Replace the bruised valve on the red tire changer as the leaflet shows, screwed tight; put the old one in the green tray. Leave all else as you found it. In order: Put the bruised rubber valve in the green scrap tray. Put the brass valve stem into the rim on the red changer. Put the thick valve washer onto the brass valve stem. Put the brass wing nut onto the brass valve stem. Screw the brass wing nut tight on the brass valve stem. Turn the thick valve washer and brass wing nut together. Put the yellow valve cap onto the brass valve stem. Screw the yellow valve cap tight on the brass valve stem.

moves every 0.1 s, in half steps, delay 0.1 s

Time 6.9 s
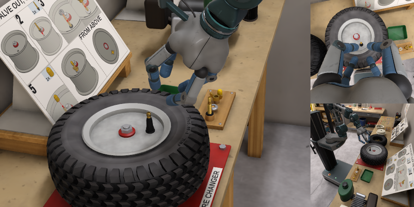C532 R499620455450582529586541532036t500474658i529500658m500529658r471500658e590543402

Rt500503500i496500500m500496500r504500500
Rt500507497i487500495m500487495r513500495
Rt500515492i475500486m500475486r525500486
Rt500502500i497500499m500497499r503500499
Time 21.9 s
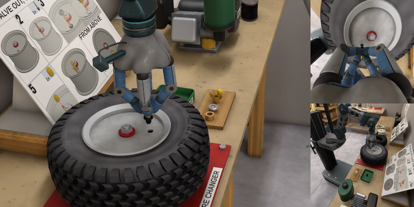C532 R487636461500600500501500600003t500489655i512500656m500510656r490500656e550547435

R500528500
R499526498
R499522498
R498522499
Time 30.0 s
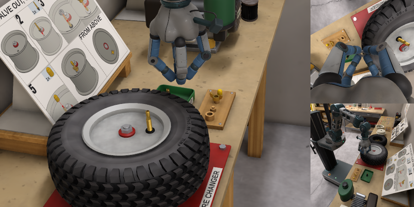C532 R502633486500600501401500487015t500483655i517500655m500518656r482500656e563546452

R437486405498426501500
R444492416500434500500
R452494430500446500500
R465496447500462500500
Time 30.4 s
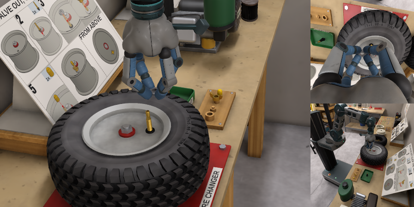C532 R490630467500600501420501440015t500483655i517500655m500518656r482500656e557547446

R478496465498474501500
R488498480498486501500
hold
hold
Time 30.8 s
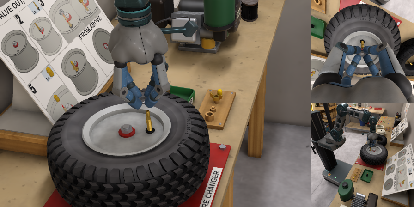C532 R485629460500600500432500427015t500483655i517500655m500518656r482500656e553548443

hold
hold
hold
R502504501
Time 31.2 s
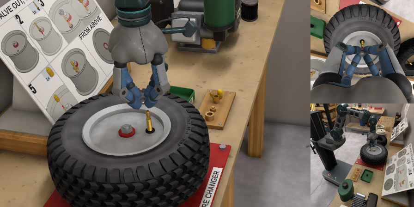C532 R485629460500600500431500427015t500483655i517500655m500518656r482500656e553548443

R504508501
R506516500
R508524500501498502500
R506528500
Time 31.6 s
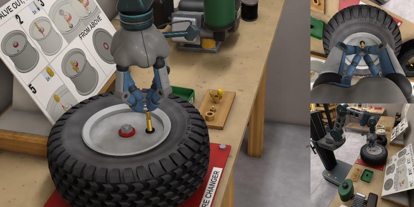C532 R486632460500600500432500427015t500483655i517500655m500518656r482500656e554547443

R502530501
R501532502t500521487i465500473m500463472r536500472
R501532502
R502530501
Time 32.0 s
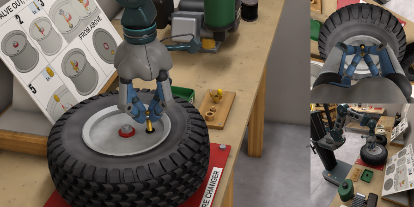C532 R487639461500600500432500427015t500483655i517500655m500518656r483500655e553548444

R502530499
R500524500
R500516500
hold
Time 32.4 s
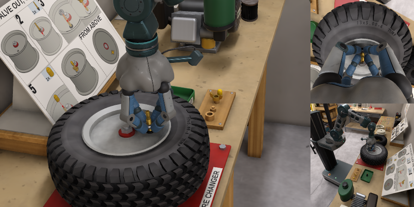C532 R487644460500600500432500427015t500483655i517500655m500518656r483500655e551549444

hold
hold
Rt500511494i480500488m500480488r520500488
Rt500499500i501500500m500499500r501500500
Rt500498500i502500500m500502500r498500500
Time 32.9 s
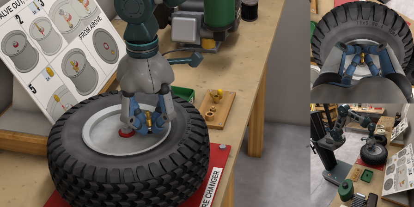C532 R487645460499600500432500427016t500483655i517500656m500518656r482500656e551549444

Rt500497500i503500500m500503500r497500500
hold
Rt500499500
R500496500
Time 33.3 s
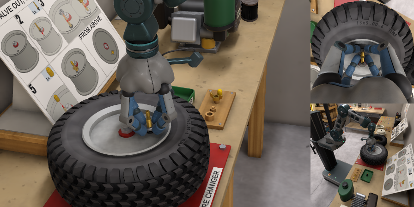C532 R487645461499600500432500427022t500479655i521500656m500521656r479500656e551549444

R500490500t500498501i502500501m500502501r498500501
R500478500t500497501i503500501m500503501r497500501
R500466500t500497501i504500501m500503501r497500501
R504456505t500497501i503500501m500503501r497500501
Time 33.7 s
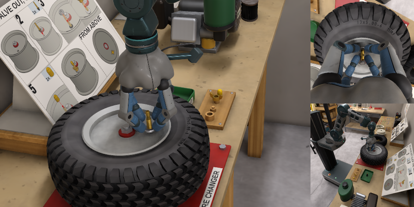C532 R487642461499600500432499427027t500477656i523500657m500523657r477500656e552549444

R508448514501502498500
R516450529499506498500
R527462547500510500500
R539478568500514500500i501500500
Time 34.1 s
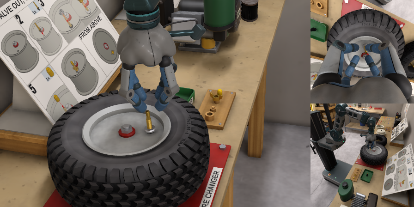C532 R490631465500600500430500429031t500475657i525500657m500525658r475500657e555547444

R550492586500518500500
R558506598500522500500
R561516604500522500500
R559526604500522500500
